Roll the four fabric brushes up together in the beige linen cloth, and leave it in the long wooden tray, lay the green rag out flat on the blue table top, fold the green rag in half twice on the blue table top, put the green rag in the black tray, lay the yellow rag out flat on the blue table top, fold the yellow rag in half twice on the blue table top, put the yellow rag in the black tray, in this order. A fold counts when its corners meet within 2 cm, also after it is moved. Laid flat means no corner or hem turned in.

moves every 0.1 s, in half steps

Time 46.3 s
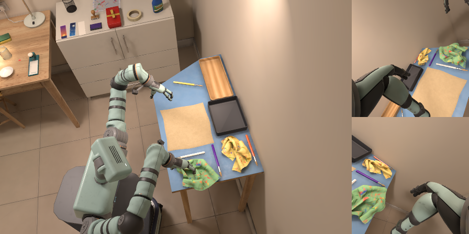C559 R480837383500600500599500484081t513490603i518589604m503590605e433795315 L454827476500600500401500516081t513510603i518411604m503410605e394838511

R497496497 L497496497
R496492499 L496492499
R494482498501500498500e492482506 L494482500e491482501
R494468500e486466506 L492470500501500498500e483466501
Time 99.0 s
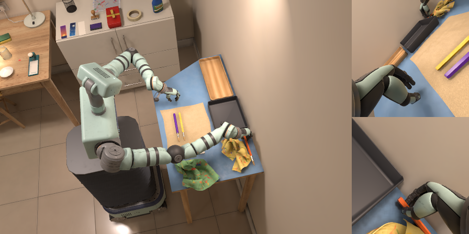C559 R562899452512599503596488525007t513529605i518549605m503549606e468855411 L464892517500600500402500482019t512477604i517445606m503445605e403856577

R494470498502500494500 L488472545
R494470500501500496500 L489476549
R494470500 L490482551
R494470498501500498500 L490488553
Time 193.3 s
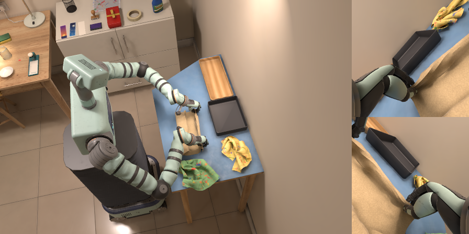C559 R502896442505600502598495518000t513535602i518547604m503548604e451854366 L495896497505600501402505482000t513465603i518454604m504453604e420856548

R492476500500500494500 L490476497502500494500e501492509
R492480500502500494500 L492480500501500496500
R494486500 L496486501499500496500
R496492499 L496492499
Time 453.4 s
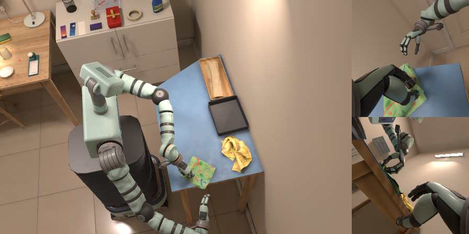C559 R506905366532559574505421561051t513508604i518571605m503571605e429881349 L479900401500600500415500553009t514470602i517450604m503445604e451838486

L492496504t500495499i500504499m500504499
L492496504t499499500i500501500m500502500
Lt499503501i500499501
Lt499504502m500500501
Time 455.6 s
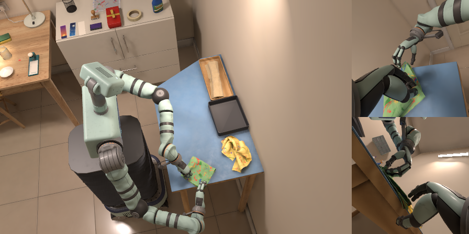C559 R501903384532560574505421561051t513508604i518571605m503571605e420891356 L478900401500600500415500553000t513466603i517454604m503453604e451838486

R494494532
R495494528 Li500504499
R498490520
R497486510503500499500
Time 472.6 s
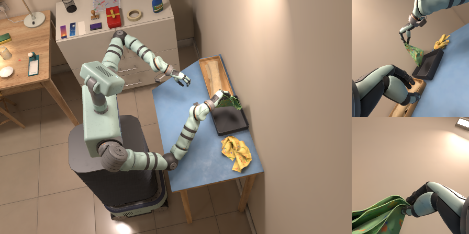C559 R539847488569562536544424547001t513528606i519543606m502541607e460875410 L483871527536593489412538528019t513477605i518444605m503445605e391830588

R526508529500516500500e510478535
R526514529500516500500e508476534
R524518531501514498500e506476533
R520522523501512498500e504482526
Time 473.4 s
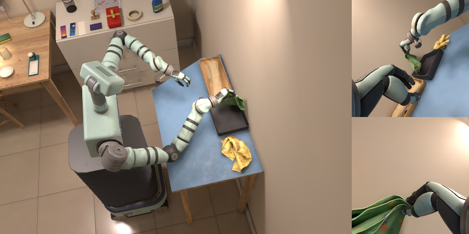C559 R547858496574562525551423539001t513528606i519543606m502541607e461870418 L483871527536593489412538528019t513477605i518444605m503445605e391830588

R491528481
R486522471e494520471
R480518464e499518456
R478518462e497518457
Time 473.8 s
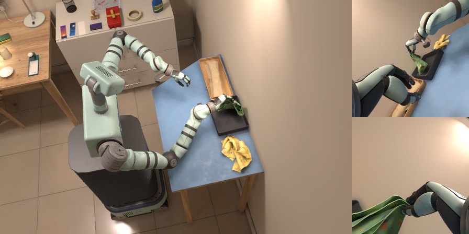C559 R544864491575562524551423539001t513528606i519543606m502541607e459875412 L482871527536593489412538528019t513477605i518444605m503445605e391830588

R481520467499500502500e495514463
R481520473497500503500e494512471
R484518476497500503500e493514477
R487516481e493512483
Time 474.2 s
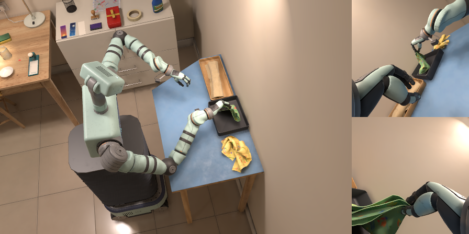C559 R541870485573564523552425540001t513528606i519543606m502541607e457879404 L482871527536593489412538528019t513477605i518444605m503445605e391830588

R490510486499500502500
R492504491
hold
R499496497
hold
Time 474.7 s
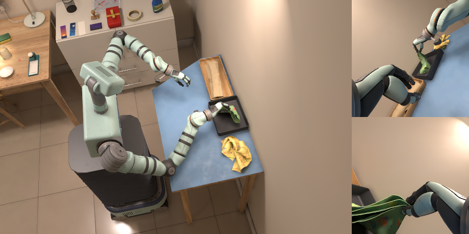C559 R539871483573564523553425540001t513528606i519543606m502541607e457880403 L482871527536593489412538528019t513477605i518444605m503445605e391830588

hold
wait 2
R496502492499500502500
R493510487
R491514482497498503500
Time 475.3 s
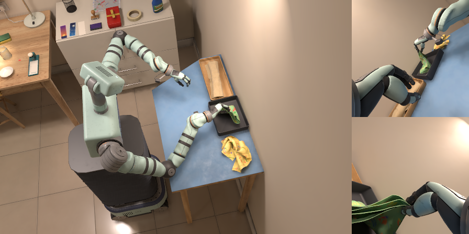C559 R539873482572565523554426541001t513528606i519543606m502541607e456881402 L483871527536593489412538528019t513477605i518444605m503445605e391830588

R491518481496498505500
R491522481496498507500
R491524481493498508500
R491524482493498508500
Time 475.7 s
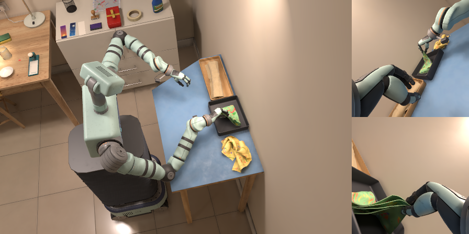C559 R537879478568570521557431545001t513528606i519542606m502541607e455882397 L483871527536593489412538528019t513477605i518444605m503445605e391830588

R491524482493498508500
R492526485493498510500
R492526487490498512500
R493528487490498513500
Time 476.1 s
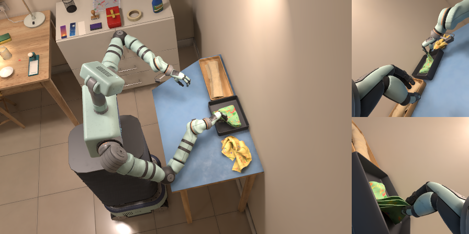C559 R535885475563576518561438550001t513528606i519542606m502541607e455882394 L482871527536593489412538528019t513477605i518444605m503445605e391830588

R495526488490498513500
R497524491490498513500
R498522493490498512500
R498518493493498510500
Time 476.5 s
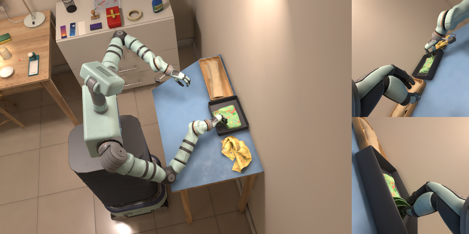C559 R535892473555583512566449555001t513528606i519542606m502541607e456880393 L483871527536593489412538528019t513477605i518444605m503445605e391830588

R499512496493498508500
R499504496
R499498497499500502500
hold
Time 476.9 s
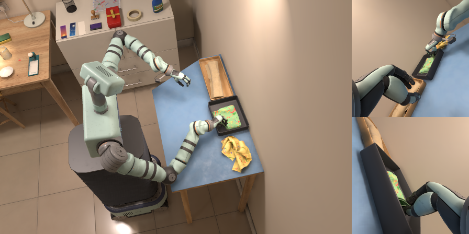C559 R535894473551585510567453557001t513528606i519542606m502541607e457879393 L483871527536593489412538528019t513477605i518444605m503445605e391830588

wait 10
R499498497t501514496i498494498m501497498
R499500497t500505498i499504500m501506499
Rt500496498i499512500m500516501
Rt500493498i500514500m501516500
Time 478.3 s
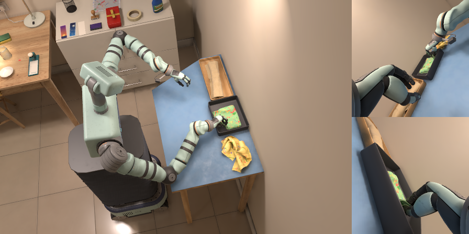C559 R535894473551585510567453557005t513529605i518546606m503547606e457880393 L482871527536593489412538528019t513477605i518444605m503445605e391830588

Rt500491499i500516499m501512499
R497498497t500494500i500508499m501504498
R497496497497500503500t500498500i500502499
R495494494494500505500i500499500
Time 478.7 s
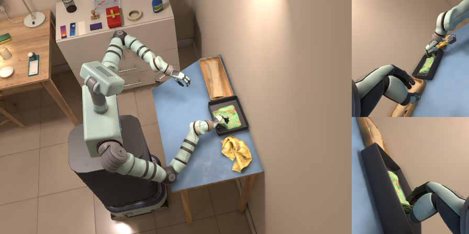C559 R534894473550586509568454558024t513521604i518558605m504557605e458879393 L482871527536593489412538528019t513477605i518444605m503445605e391830588

R494490492494500506500i500499500e511488497
R492486491496500507500e512486495
R490482491496500507500
R490478491494500506500
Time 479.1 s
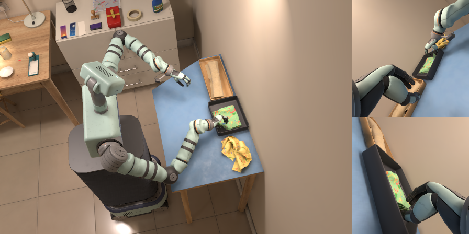C559 R533892471546589505570460560024t513521604i518557605m504557605e459877392 L483871527536593489412538528019t513477605i518444605m503445605e391830588

R490474491494500506500
R489472488496500505500
R488470486497500503500
R488466486
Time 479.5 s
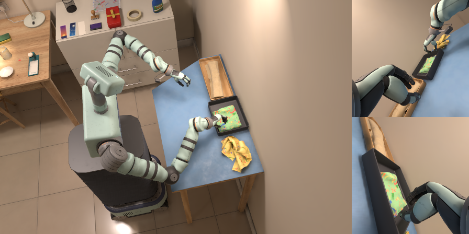C559 R531888469543590502571465561024t513521604i518557605m504557605e461875391 L483871527536593489412538528019t513477605i518444605m503445605e391830588

R488462486
R489460488
R491464489
R494478492
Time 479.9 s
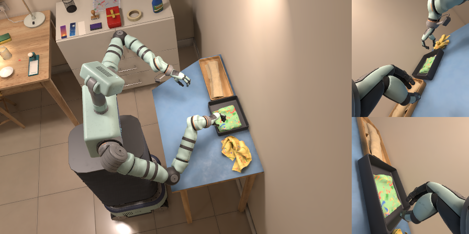C559 R529879466542591502571465561024t513521604i518557605m504557605e462874390 L482871527536593489412538528019t513477605i518444605m503445605e391830588

R497490497
hold
hold
hold
B500492500
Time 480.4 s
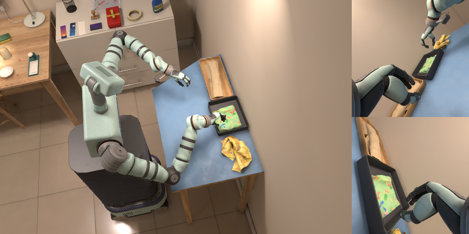C559 R529878466542591502571465561024t513521604i518557605m504557605e462873390 L483871527536593489412538528019t513477605i518444605m503445605e391830588

B500479500
R499498489 B500465500
B500454499
B500446499
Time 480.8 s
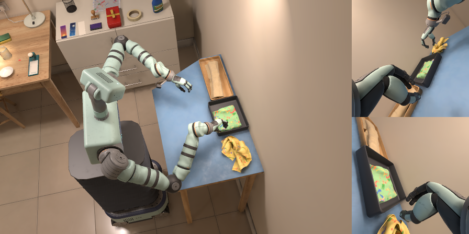C559 R530878456542591501571466561024t513521604i518557605m504557605e464874375 L484871517536593488412538528019t513477605i518444605m503445605e395831574

B500442499
B499443499
B499447500
B500456500
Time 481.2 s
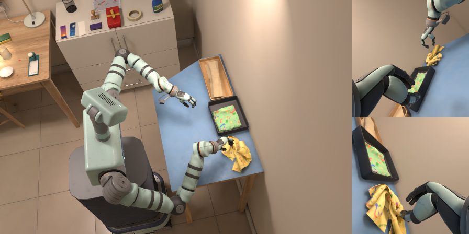C559 R536878427542591502571465561024t513521604i518557605m504557605e469874351 L490871488536593489412537529019t513477605i518444605m503445605e398830550

B500467499
B500481499
hold
hold
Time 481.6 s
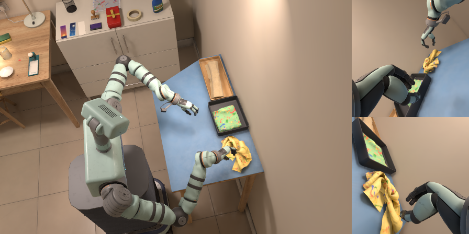C559 R537879416542591502572465561024t513521604i518557605m504557605e470873342 L492871478536593489412537529019t513477605i518444605m503445605e400830540

hold
hold
hold
hold
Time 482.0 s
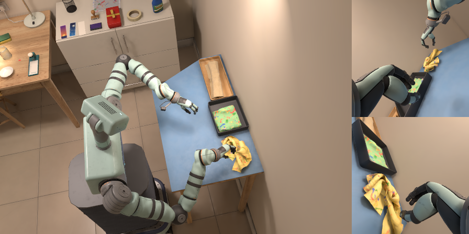C559 R537878418542591502572465561024t513521604i518557605m504557605e470874342 L491871479536593489412538529019t513477605i518444605m503445605e401830540

hold
hold
R494502500504494499500t500498500i500502500m500502500 L500500494t500502500i500498501m500498500
R492510498509488497500t500494500i500506500m500506500 L505504485499498497500t500504500i500497501m500497500
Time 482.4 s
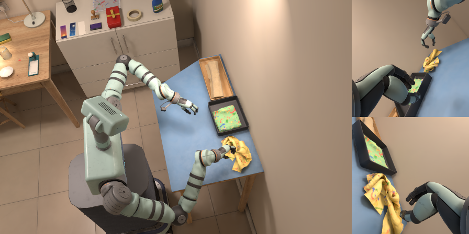C559 R537879418542591504570465561024t513521604i518558605m504558605e470874341 L492872479536593489412538529020t513477605i518444605m503444605e401831540

R492516493514484496500 L507506477499498496500
R489518495516480497500 L508508473499498496500t500502500
R488520498518478497500 L511510472499498496500
R489524501517478499500 L513512473497498495500
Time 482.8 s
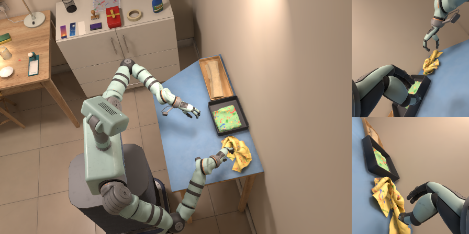C559 R535883418543588517562457566035t513516604i518563605m504563605e466876333 L494874474538592488412540527026t513480605i518442606m503442605e405839539

R492526504517476499500 L513512473497498495500
R492526506519476500500 L512514474499498496500
R494528506519476500500 L512514474499498496500
R496528507519476500500 L512512474500496494500
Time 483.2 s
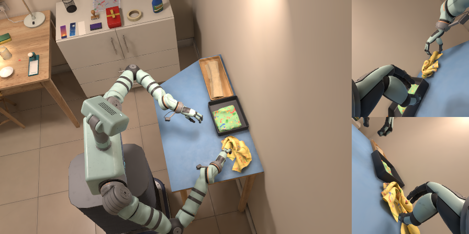C559 R533890421538584539548446570035t513516604i518563605m504563605e465875327 L497878468542590488414544525026t513480605i518442606m503442605e410848536

R495524511516478501500 L514512475500496494500
R493520517516478501500 L514514475499498496500
R489516522514480502500e552412493 L513514477497498495500
R498512508508490500500e558392501 L515514478497496495500
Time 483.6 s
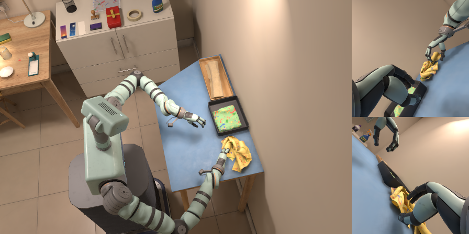C559 R532895425530579554536438570035t513516604i518563605m504563605e472864324 L501881463546588488415547522026t513480605i518442606m503442605e414857531

R504508499504496499500e548402513 L515514478499496496500
R503502503502496501500e537424524 L515514478499496496500
R501502511502494501500e529448534 L517514480499496496500
R505502516503492499500e522462538 L517514480499498496500
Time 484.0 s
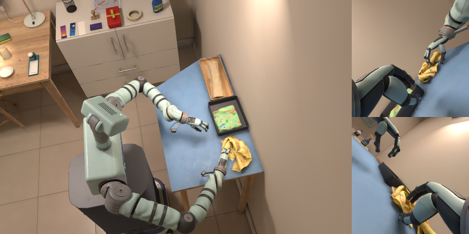C559 R534897426528577557534436569035t513516604i518563605m504563605e480847328 L506885458549586489416550519026t513480605i518442606m503442605e418864526

R507500519500492500500e518474541 L515514479499498496500
R507498517e513480538 L514512483499496496500
R506496514500498500500e509488530 L512508487
R503496509500498500500e506494521 L507504490501498498500
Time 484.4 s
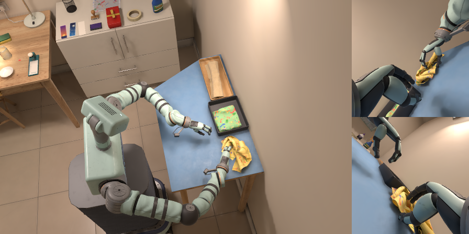C559 R536898429526577559531436570035t513516604i518563605m504563605e483843335 L509888455551585489417552517026t513480605i518442606m503442605e420869521

R501498504 L502502494
hold
L498496499
hold
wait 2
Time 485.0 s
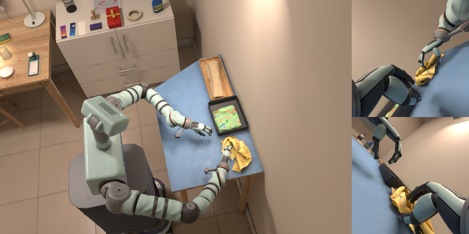C559 R537898430526577559531436570035t513516604i518563605m504563605e483842336 L510889454552585490417553517026t513480605i518442606m503442605e421870520

R494496492 L506502495499496497500t500494500i500506500m500505500
R490494486 L511510491498492493500
R487492481 L517514484497490491500m500505500
R486490477 L520514483497488491500t500497499i500504499m500501500
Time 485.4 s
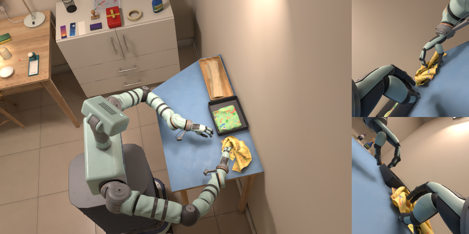C559 R535897428526577559531436570035t513516604i518563605m504563605e483842333 L513891453556583491418556512016t513475605i518447606m503446605e421875516

R486486477 L522516484497486491500t500492498i500506498m500502499
R486482477498500499500 L522516484497484491500t500499500i500500499m500501500
R486480477497500501500 L521516486497484491500i500498500
R486478477497500501500 L521516488497484491500i500497501e507528456
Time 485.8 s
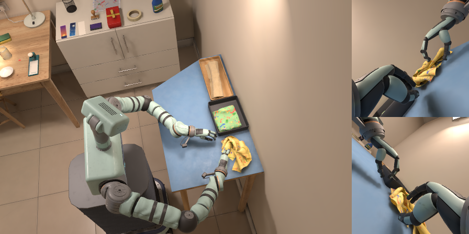C559 R533895423526577558531437571035t513516604i518563605m504563605e481840326 L518895450561579495421561503010t513471604i518450604m503448605e422884506

R488478479497500501500 L518514489497482491500e507524456
R488480479497502501500 L518512491499482491500
R490482480497504501500 L517508493499484491500
R489482482497504501500 L517506493499488491500
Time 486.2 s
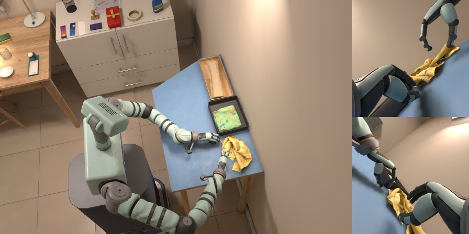C559 R531891418526579556532438572035t513516604i518563605m504563605e479839320 L523898448566575502426566491013t513473604i518448605m503448605e423889497

R490484486497502501500 L518504495500492494500
R490488493 L517502499501494496500
R494492498 L510498501
R496496501
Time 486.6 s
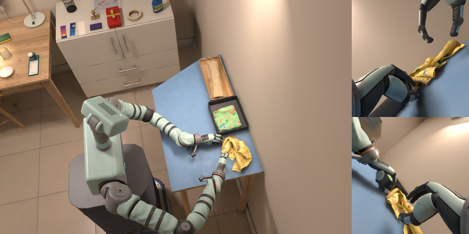C559 R530889415526580555534440572035t513516604i518563605m504563605e478838317 L527900447569572506429569487013t513473604i518448605m503448605e425890492

hold
hold
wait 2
R495496503 L497498501
R494496505500502500500 L497498503
